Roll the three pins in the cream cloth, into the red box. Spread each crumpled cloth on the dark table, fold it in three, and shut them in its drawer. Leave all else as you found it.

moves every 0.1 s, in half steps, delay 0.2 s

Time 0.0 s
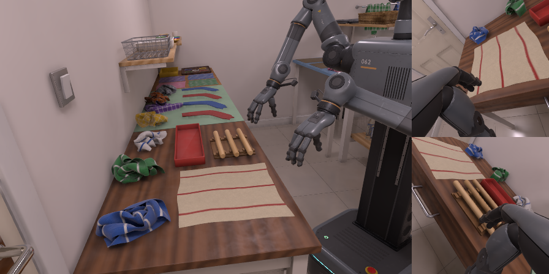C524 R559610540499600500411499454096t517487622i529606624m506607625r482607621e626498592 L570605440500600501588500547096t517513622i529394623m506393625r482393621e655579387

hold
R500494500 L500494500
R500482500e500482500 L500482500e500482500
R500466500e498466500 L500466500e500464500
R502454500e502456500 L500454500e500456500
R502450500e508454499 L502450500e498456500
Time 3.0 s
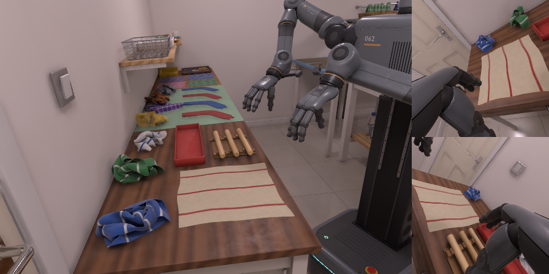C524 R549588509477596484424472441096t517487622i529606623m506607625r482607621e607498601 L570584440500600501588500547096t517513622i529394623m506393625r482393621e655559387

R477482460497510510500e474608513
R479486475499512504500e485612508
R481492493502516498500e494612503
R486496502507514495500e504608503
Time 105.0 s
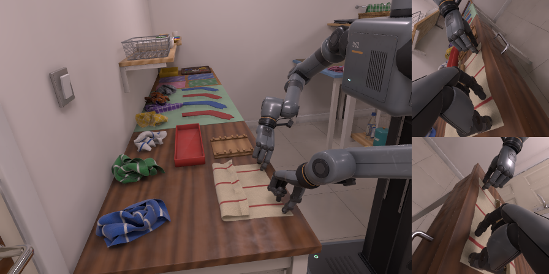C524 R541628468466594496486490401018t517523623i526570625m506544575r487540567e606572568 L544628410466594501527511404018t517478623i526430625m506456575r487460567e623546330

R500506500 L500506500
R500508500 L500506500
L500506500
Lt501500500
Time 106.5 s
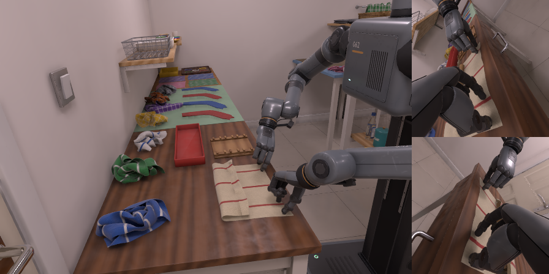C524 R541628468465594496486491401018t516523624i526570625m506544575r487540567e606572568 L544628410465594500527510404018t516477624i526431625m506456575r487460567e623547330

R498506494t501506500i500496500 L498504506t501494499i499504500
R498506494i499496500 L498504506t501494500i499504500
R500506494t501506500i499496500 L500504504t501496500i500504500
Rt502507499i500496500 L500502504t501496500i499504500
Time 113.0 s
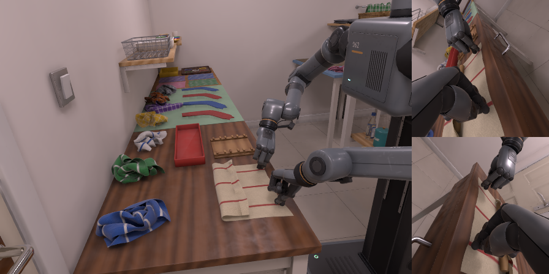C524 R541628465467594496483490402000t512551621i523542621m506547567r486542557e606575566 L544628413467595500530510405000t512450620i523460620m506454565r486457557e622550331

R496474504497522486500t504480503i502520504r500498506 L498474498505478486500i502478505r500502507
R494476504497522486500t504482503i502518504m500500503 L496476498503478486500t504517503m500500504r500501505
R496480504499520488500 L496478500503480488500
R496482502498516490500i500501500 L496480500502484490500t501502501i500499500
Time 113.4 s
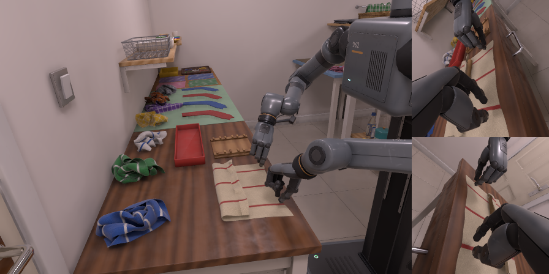C524 R540624466476597498469490406000t515536623i525559624m506544572r487540565e607576565 L544623413475597499544511411001t515466623i525440625m506456571r487460564e623550330

R498490502498510494500 L498490500502490494500
L500496500
R500500500
hold
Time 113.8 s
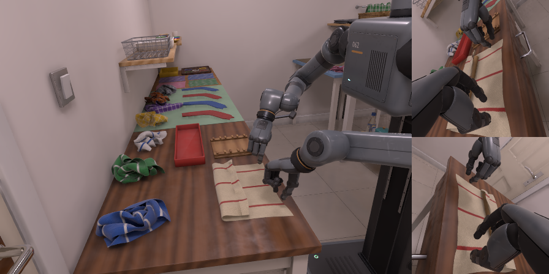C524 R540620466483599499457491410009t516528623i525564625m506544575r487540566e607577564 L543620413483599499555509417009t517472624i525436625m506456575r487460567e623550330

Ri500501500
Rt500496501i501507501m500500504r500500501
Rt500484503i502520503m500503521r500498513
Rt501472502i503531501m500525542r500510538
Rt501468499i503530498m500549542r497547552
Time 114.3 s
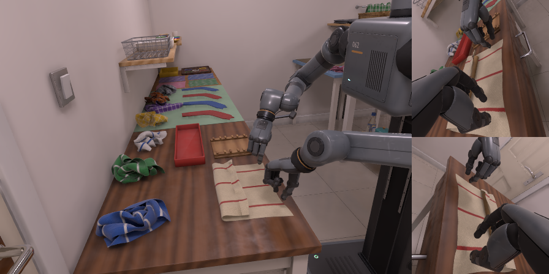C524 R540620466483599499457491410014t516526624i525569626m506544578r487539567e607577564 L543620413483598499555509417009t517472624i525436625m506456575r487460567e623550330

Rt501475496i502521496m500557525r495562538
hold
Rt500493498m500518499r498522500
Rm500506499r499512498
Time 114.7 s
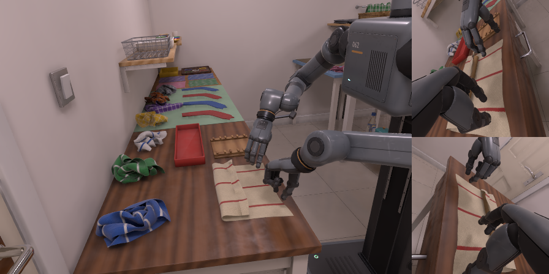C524 R540620466483599499457491410093t517491623i529603624m506597626r484589623e607577564 L543620413483598499555509417009t517472624i525436625m506456575r487460567e623550330

hold
Lt500504500i501494501m500500504r500500501
Lt500517502i502480503m500497521r500501513
Lt500530501i503471501m500475542r500489539
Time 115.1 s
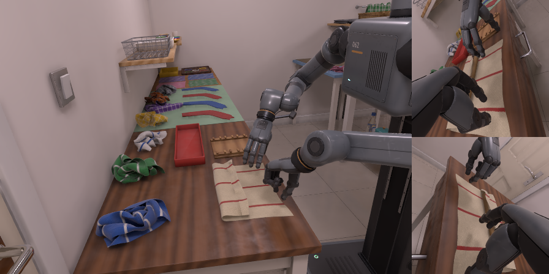C524 R540620466483599499457491410096t517487622i529606623m506607624r482606621e607577564 L543620413483598499555509417009t517472624i525436625m506456575r487460567e623550330

Lt501531499i503467497m500451542r497453552
Lt500525496m500443525r495436537
Li501488497r496454514
Lm500482500r498479499
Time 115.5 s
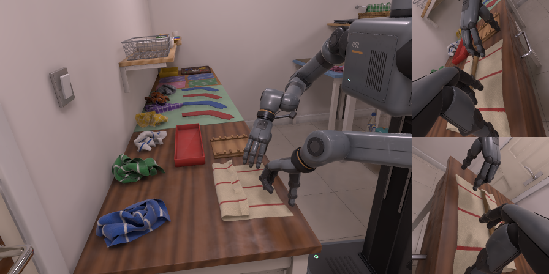C524 R540620466483599499457491410096t517487622i529606623m506607624r482607621e607577564 L543620413483598499555509417064t517499625i528406627m506433618r487447609e623550330

Lm500494499r499490498
Rt500503501i499493501m500497500r500497500 Lt500498501i499507502m500502500r500498498
R500500500500506498500t500508502i499488501m500491500r501492500 L498500500500492498500t500492502i499512502m500509500r501506499
R498500500498514494500t500511501i499486500m500488500r501488500 L496500502502486496500t500489502i499511501m500512500r501511500
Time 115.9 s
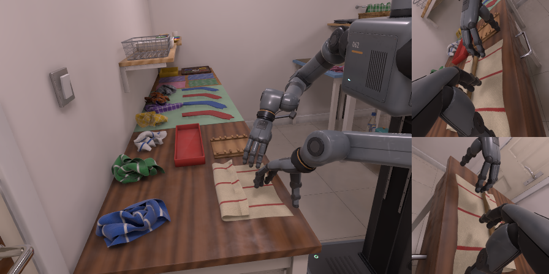C524 R540620466483599499457491410096t517487622i529605624m506607624r482607621e607577564 L543620413483598499555509417096t517513622i529394623m506393625r482396622e623550330

R498498500498518492500t500511501i499488500m500488500r501488500 L498500502502482494500t500487501i499510500m500511500r501512500
R498500500498520492500t500512500i499487500m500488500r501488500 L498500502502478492500i499509499m500511500r501512500
R496500498498524492500t499512500i499487500m500488500r501488500 L496498504502476492500i499510500m500512500r501512500
R496498498498526492500t499511500i499488500m500488500r501488500 L496500504502474492500t500495499i499510500m500512500r501512500
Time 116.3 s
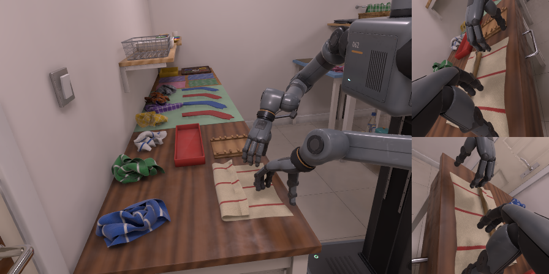C524 R540620466487599499449492414078t517498624i527590624m506595624r483594621e607579562 L543620413486599498562508422079t517502625i528408625m506406625r483407621e624553331

R496498500498526494500t500511500i499493500m500488500r501488500 L496500502502474492500t500491500i499511500m500512500r501512500
R496500500500526494500t500510500i500495500m500488500r501489500 L496500502502474494500t500490500i499511500m500512500r501506500
R496500500500528492500t500509500i500496500m500495500r500495500 L496500502502472494500t500490500i499506500m500506500r500505500
R496500498498528492500t500503500m500496500r500496500 L496502502502470494500t500491500i500504500m500504500r500503500
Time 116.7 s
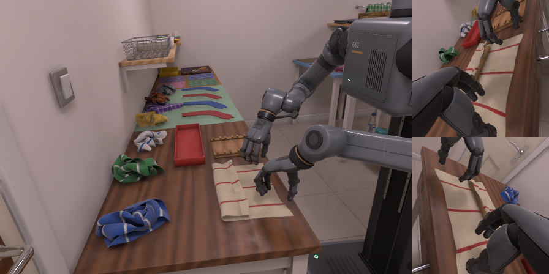C524 R539620466493600500432495427046t517514624i526574625m506577624r485577621e609584558 L542620413493600499578505437052t517491624i526423625m506423625r485425621e625559333

R496500500498530494500t500503500 L496500500502470494500t500499500r500503500
R498500500500530496500t500502499i500499500m500499500 L496500500502470496500t500495499i500505499m500504499
R498500500500530498500t501511498i500494499m500497499 L496502500500470496500t500497500i500501500m500501500
R498500498500530498500t500502500i500499500m500499500 L496502500500470496500t500496499i500501499m500501499
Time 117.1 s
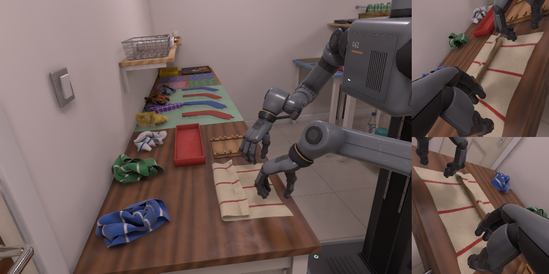C524 R538620466498600500417499444035t517520624i526571624m506572624r485572621e610589553 L541620414498600500590502456038t517483624i526429625m506428625r485428621e626566336

R496502498500528498500t500507499i500496500m500497500 L496502500500472498500t501488498i500505499m500502499
R496504498500528498500t500496501i500503501m500501501 L498506500500472500500t500498500i500499500m500499500
R498508500500526498500 L498510500500472500500
R498512500500526498500t500496501 L498512500498474498500
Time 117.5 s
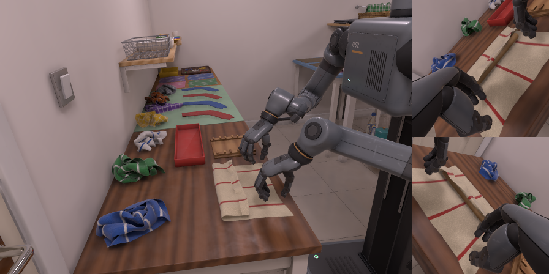C524 R538621466500600500407500463025t517527623i525567624m506570624r485571621e612593547 L541621414500600500597500477026t517474623i525433624m506431624r485429621e626573340

R498514500500524498500 L498514500498476498500
R498514498500522500500 L496514500500478500500
R498514498502520500500 L498514498500480500500
R498512500502518500500 L500512498500482500500
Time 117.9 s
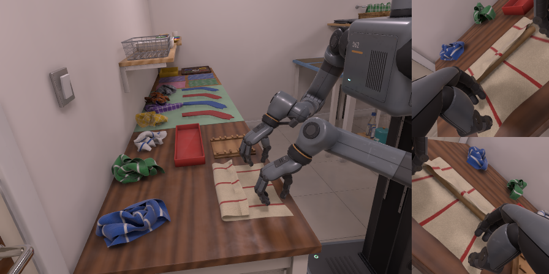C524 R537623466502600500402502480032t517523624i526570625m506571625r485571621e613596541 L540623414501600500600499494032t517477624i526430624m506429624r485429621e626579345

R498506500500512500500 L500508500500488500500
hold
L500500500
hold
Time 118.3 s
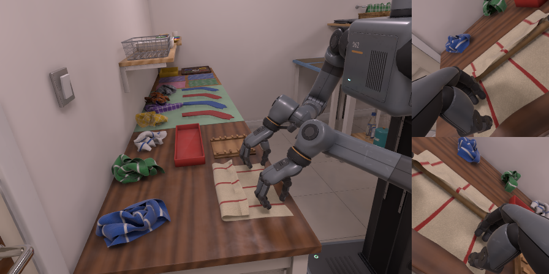C524 R537625465502600500400502493032t517523624i526570625m506571625r485571621e614598538 L540626413502600500600498508032t517477624i526429624m506429624r485429621e627583349

hold
R500502500 L500502500
R498506500 L498504500
R498508500500500498500 L498508500500502498500
R496508500 L498508500
R496508500502500498500 L498508500500500498500
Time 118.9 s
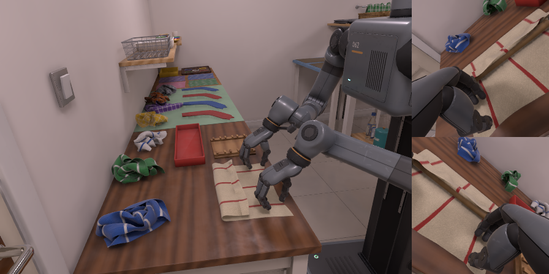C524 R537626465502600500400502493032t517523624i526570625m506571625r485571621e614598537 L540626413502600500600498507032t517477624i526429624m506429624r485429621e627583349

R496508500 L498508500500500498500
R498506500 L498506500
hold
hold
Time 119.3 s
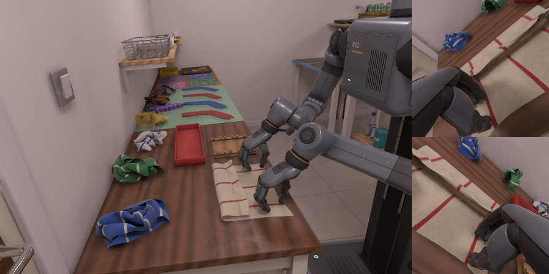C524 R536628465503600501400503493032t517523624i526570625m506571625r485571621e614598537 L539628413503600500600497507032t517477624i526429624m506429624r485429621e626583349

hold
R500502500
R500504500 L500504500
R500506500 L502506500
R500506500 L502506500
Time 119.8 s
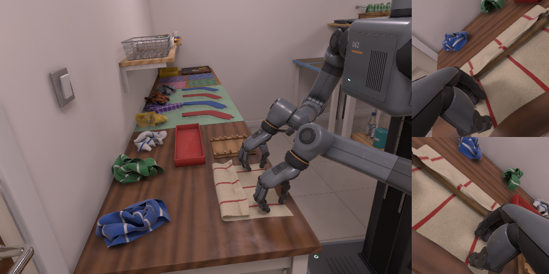C524 R536628465503600501400503493032t517523624i526570625m506571625r485571621e614598537 L539628413503600500600497507032t517477624i526429624m506429624r485429621e626583349

R502508500i500501500 L500506500
L500506500
L500508500
R500508500i500501500
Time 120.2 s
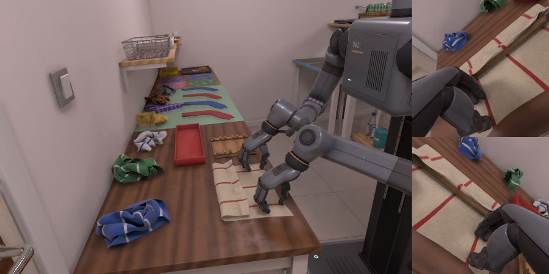C524 R536629465502600500400502493032t517523624i526570625m506571625r485571621e614598537 L539629413503600500600497507032t517477624i526430624m506429624r485429621e626583349

Li500498501
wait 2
Ri500502500
hold
Li500497501
hold
Li500496500
hold
Rt500506500i500497501m500495500r500495500 Lt500495500i500504500m500505500r500505500
R498508500 L498506500i500503500
Rt500506500i500496500m500495500r500495500 Lt500495500i500504500r500505500
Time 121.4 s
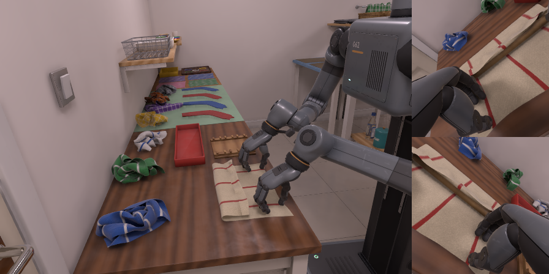C524 R536629465502600501400502493032t517522624i526571624m506571624r485571621e614598537 L539629413502600500600498507032t517478624i526430624m506429624r485429621e627584349

R498508500t500505500i499494500m500495500r500495500 L498506500t500496500i500504500m500505500r500505500
Rt500505500m500495500r500495500 Lt500496500r500505500
R498508502t500505500i499494500m500495500r500495500 L498506498t500496500i500504500m500505500r500505500
Rt500505500i499493500m500495500r500495500 Lt500496500i500504500m500505500r500505500
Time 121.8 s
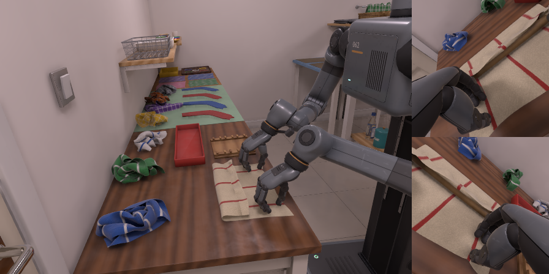C524 R535629465502600500400502493020t517529624i525567625m506565625r486565621e614598537 L539629413502600500600498507021t517472624i525433624m506435624r486435621e626584350

R500508502t500505500i499493500m500495500r500495500 L498506498t500496500i500504500m500505500r500506500
R500508500t500505500i499493500m500495500r500494500 Lt500496500i500504500m500505500r500506500
R498508500t500506500i499492499m500495500r500494500 L498506500t500495500i500505500m500505500r501506500
Rt500506500i499492499m500495500r501494500 L498506498t500495500i500505500m500505500r501506500
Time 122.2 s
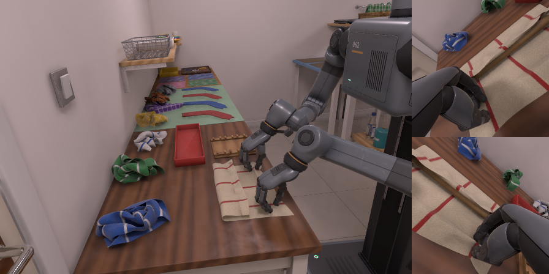C524 R535629465502600500400502493010t517535624i525562625m506559625r486559621e613598537 L538629413503600500600497507013t517467624i525436625m506440625r486441621e626584350

R500508502t500506500i499492499m500495500r501494500 L498506498t500495500i500505500m500505500r501506500
R500508502t500507499m500494500r500494500 Lt500495500i500505500m500505500r500505499
Rt500505498i500496498m500498499 L500508500t500495500i500505500m500505500
Rt501516495i499489497m500495498 Lt500495500i499506500m500504500
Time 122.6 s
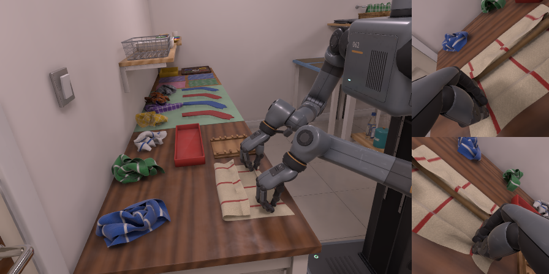C524 R534629465502600500400502493000t517540625i524554626m506553625r487551621e613598536 L538629413503600500600497507000t517461624i524442625m506447625r487449621e625584350

Rt503526490i499485494m500493496 Lt500495500i499506500
R500508502500500498500t504533486i498481492m500491495 L502508498i499507498
Lt501487496i499508497m500505498
Lt503476491i499512495m500507496
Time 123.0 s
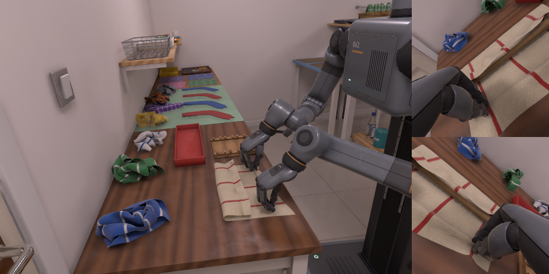C524 R534629465503600500400503493000t517540625i524553626m506551625r487547621e613598536 L537629413502600500600498507000t517459625i524446626m506451625r487452621e625584350

Lt504467486i499516493m500509495
L500506498
hold
hold
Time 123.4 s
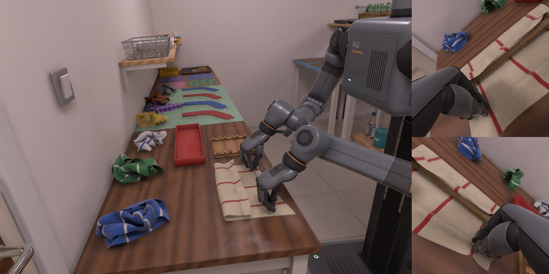C524 R534629465503600500400503493000t517541625i524553626m506551625r487547621e613598536 L538629413503600500600497507000t516458625i524451624m506453625r487452621e625584350

L498498500
L500496498
L498494498
L500492498
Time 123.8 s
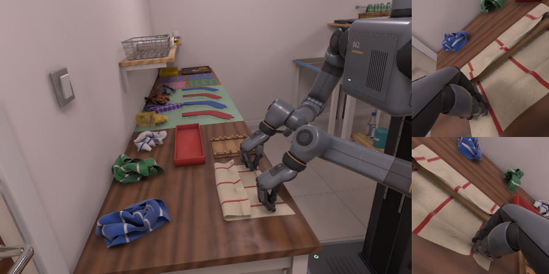C524 R534629465503600500400503493000t517541625i524553626m506551625r487547621e613598536 L538629413503600500600497507000t516457625i524451624m506453625r487452621e625584350

hold
Lt501498499i500499500m500496500r500496500
L498500502t501500499i500498500
hold
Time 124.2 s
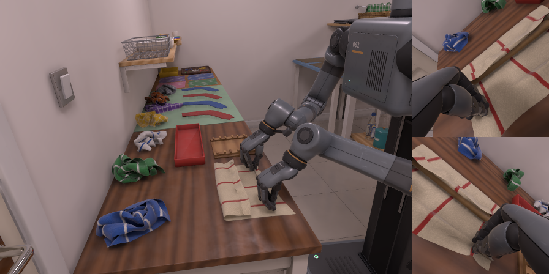C524 R534629465503600500400503493000t517541625i524553626m506551625r487547621e613598536 L538628413503600500600497507000t516457625i524450625m506452625r487452620e625583350

hold
Lt501495498i500504499m500501500
hold
L502500500t501498499i500501499m500498500r500498501
L504498500t500508500i501490501m500490500r499491501
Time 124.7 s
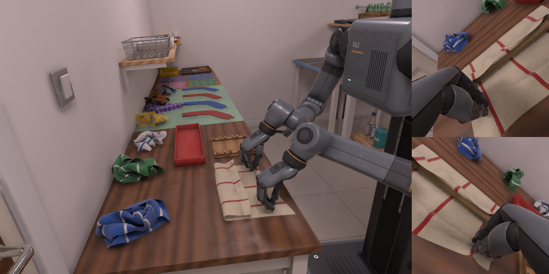C524 R534629465503600500400503493000t517541625i524553626m506551625r487547621e613598536 L538628413503600500600497507000t516459624i524447625m506449625r487448621e625584350

L506496500500500502500t500517500i501484500m500485500r499484501
L508496500t500518500i502483500m500484500r499487500
L510498500500498502500m500488500r499492499
L508500500500498502500t500506500r499494499
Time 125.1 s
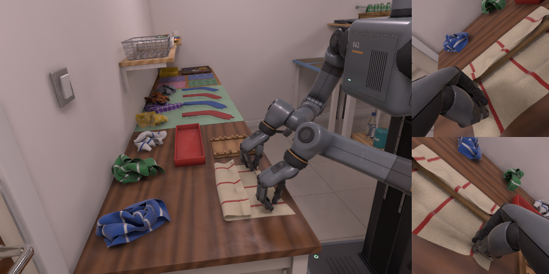C524 R534629465503600500400503493000t517541625i524553626m506551625r487547621e613598536 L538627413503600500600497507003t517462624i524442625m506443625r487443621e626583349

L506502500500500502500
L504502500
L504504500
L504508500
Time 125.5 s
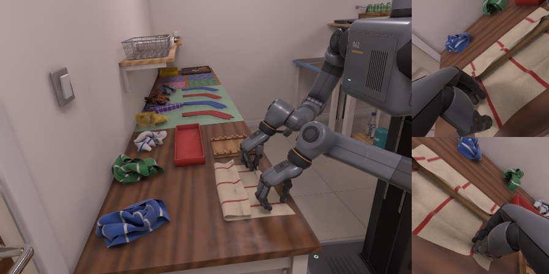C524 R534629465503600500400503493000t517541625i524553626m506551625r487547621e613598536 L540627413501600500600499507032t517477624i526429625m506429625r485430621e628583349

L502508500
hold
hold
hold
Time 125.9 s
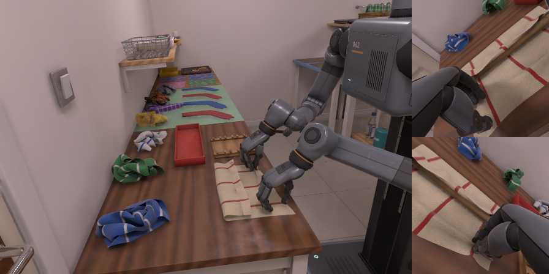C524 R534629465503600500400503493000t517541625i524553626m506551625r487547621e613598536 L541628413501600500600499507033t516478624i526429625m506429625r485429621e629583349

L498502500
L498506500
L500508502500500502500
L500508502
L498508500500500500500
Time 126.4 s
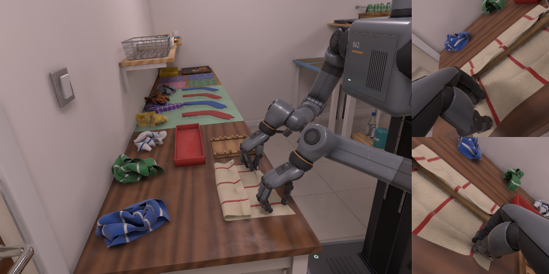C524 R534629465503600500400503493000t517541625i524553626m506551625r487547621e613598536 L541629413501600500600499507033t516478624i526429625m506429625r485429621e629583349

L498508500
hold
L500508500i500499500
hold
Lt501499500
Li500499500
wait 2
Lt501496500i500502500m500503500r500503500
L498508498t501494500i500504500m500505500r500504500
L496508498m500505500r500504500
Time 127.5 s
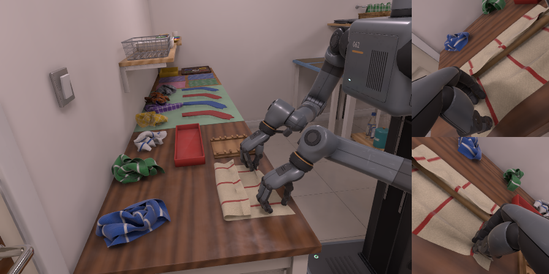C524 R534629465503600500400503493000t517541625i524553626m506551625r487547621e613598536 L541629413500600500600500507033t516478624i526429624m506429625r485429621e629584349

L494508498t500494500i500504500m500505500r500504500
L492508498t500494500i500505500m500505500r500504500
Lt500493499m500505500r500504500
L494508498t501492499i500505500m500505500r500504500
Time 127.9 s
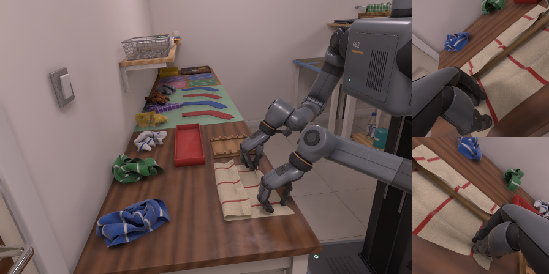C524 R534629465503600500400503493000t517541625i524553626m506551625r487547621e613598536 L541629413500600500600500507026t516476624i525432625m506434625r486433621e629584349

L492508498t501492499i500505500m500505500r500504500
L492508498t501494500i500505500m500505500r500504500
L494508498t500495500i500505500m500505500r500504500
L496508498t500494500i500505500m500505500r500504500
